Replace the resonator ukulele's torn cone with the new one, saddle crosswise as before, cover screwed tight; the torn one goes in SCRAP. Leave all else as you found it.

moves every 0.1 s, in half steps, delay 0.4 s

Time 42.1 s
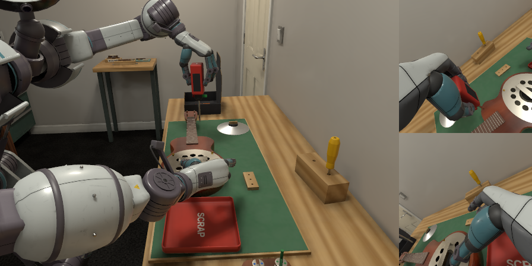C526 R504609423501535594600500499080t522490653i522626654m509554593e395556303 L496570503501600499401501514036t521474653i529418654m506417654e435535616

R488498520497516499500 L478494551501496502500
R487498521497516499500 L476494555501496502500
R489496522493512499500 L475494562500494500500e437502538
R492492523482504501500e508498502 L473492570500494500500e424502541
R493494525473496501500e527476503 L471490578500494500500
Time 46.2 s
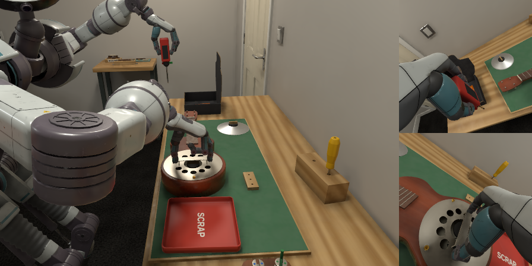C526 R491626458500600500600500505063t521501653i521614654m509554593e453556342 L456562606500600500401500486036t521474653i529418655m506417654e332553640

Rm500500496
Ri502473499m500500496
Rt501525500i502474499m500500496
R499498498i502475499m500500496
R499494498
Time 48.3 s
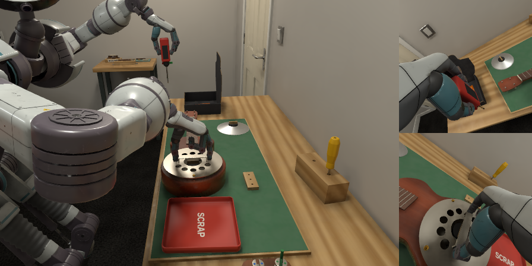C526 R491623458500600499600500505062t522502653i521612655m509556579e453554342 L456562606500600500401500486036t521474653i529418655m506417654e332553640

R519448512e509470508
R545456530e524472530
R569480548e536486548
R581494558e542498561
R582496559502500499500e539498561
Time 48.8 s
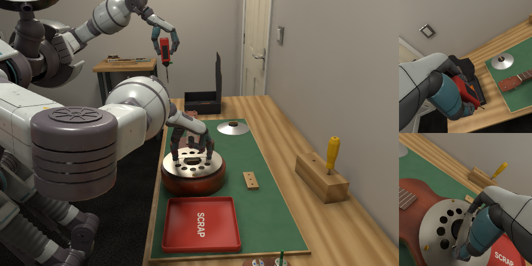C526 R492619459500600499600500505062t521502653i521612655m509556579e454551344 L456562606500600500401500486036t521474653i529418655m506417654e332553640

R581498558e536500560
R580496556e533500559
R580500556e532504565
R580508556e529508564
R576524553e526516563
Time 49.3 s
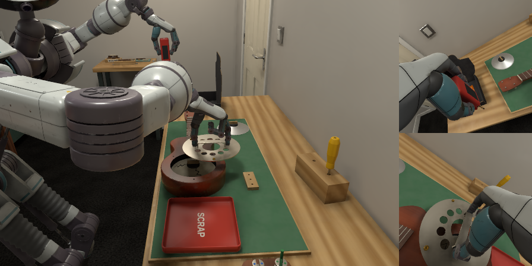C526 R512616473499600499600501505062t521502653i521612655m509556579e465549359 L456562606500600500401500486036t521474653i529418655m506417654e332553640

R568544547e522528559
R550566536e515540547
R534578524e508546535
R518574511e503544521 Lt501473494i501517495
R506556503e499530507
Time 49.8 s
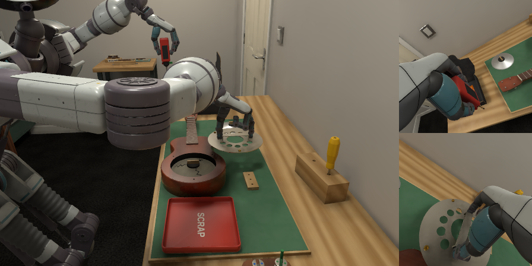C526 R533619488499600500600501505062t521502653i521612655m509556579e473553378 L456562606500600500401500486036t521474653i529418655m506417654e332553640

R500540500502500499500e498522501
R500522500e497514499
Re499502498
R497502499
R497500499
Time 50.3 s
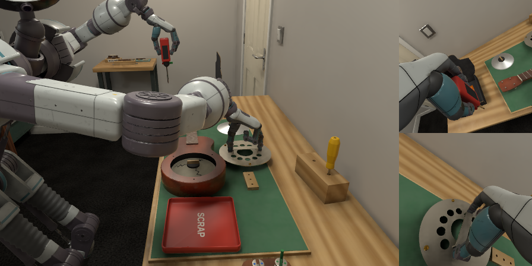C526 R540637492500600500600500505062t521502653i521612655m509556579e474562383 L456562606500600500401500486036t521474653i530418655m506417654e332553640

hold
R500502500t500517501i501483501
Rt500506501i500494501
Rt500499500i500501500
hold
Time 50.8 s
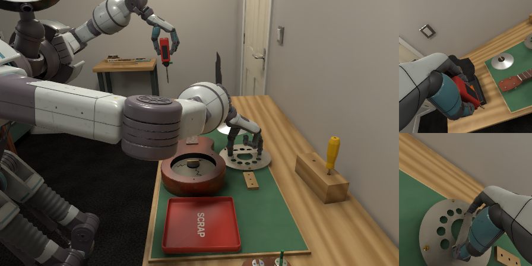C526 R540639492500600500600500505063t521501654i521613655m509556579e474563383 L456562606500600500401500486036t521474653i531418655m506417654e332553640

R499500498t500499500i500501500
R499492498
R500482500t500497500i500502500
R500470500t500495500i500506500m500499504
R500466500m500500507 Lt503473493i499517495
R499478498t500498500m500500507
R499492498t500501500m500500507
Rm500499506
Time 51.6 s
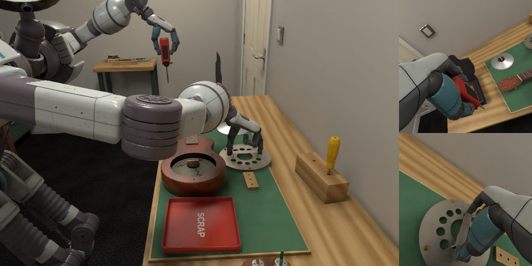C526 R540636492500600500600500505069t521497653i521617655m509556580e474561383 L456562606500600500401500486036t521474653i531418655m506417654e332553640

Rm500499506
R500494500i500498500
R500466500t500504500i500495500e501476497
R496436498500498500500t500507500i500492500e500460491
R484430488500490500500t500510500i500491500e494460473
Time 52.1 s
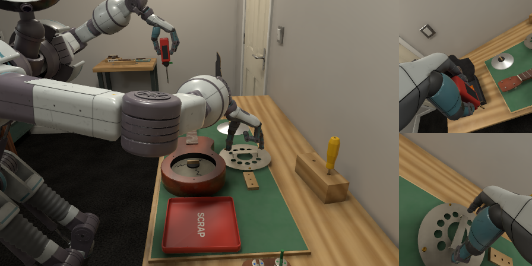C526 R540633492500600500600500505072t521496653i521621655m509555590e474560383 L456562606500600500401500486036t521474653i530418655m506417654e332553640

R473444481500482500500t500510500i500490500e487468457
R468464477500474500500t500510500i500489500
R471478477500466500500t500510500i500489500
R466494476501462502500t500509500i501489500
R464498472501462502500t500509500i501489500
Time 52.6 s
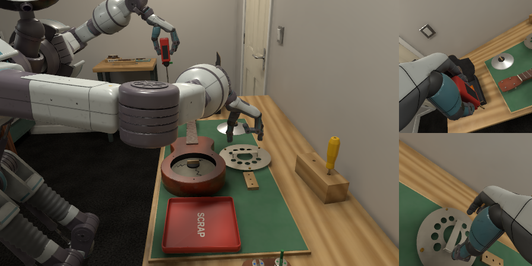C526 R538621491500600500600500510058t521504654i521611655m509554593e473552377 L456562606500600499401500486036t521474653i530418655m506417654e332553640

R461500472500462500500t500509500i501489500e473494444
R460500470500462500500t500509500i501489500e472492447
R458500471501462502500t500509500i501489500e471494449
R460500470501462502500t500510500i501489500e470496448
R461500472501462502500t500511500i500495500e472496454
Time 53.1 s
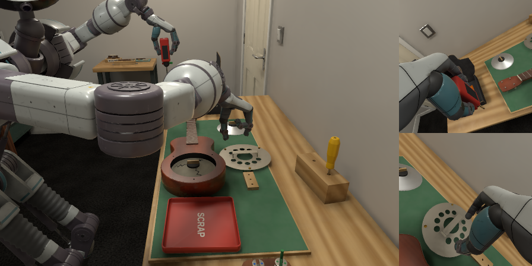C526 R528616484500600500591500542035t521519654i522594655m509554593e466550362 L456562606500600499401500486036t521474653i530418655m506417654e332553640

R461502472501464502500t500507500i500498500e472496458
R461498472501464502500t500506498i501493498m500500499
R460502470499462503500t500501500i500498500m499500500
R460502470501462502500t500503500
R461500472501462502500t500504499i500498499m500500499
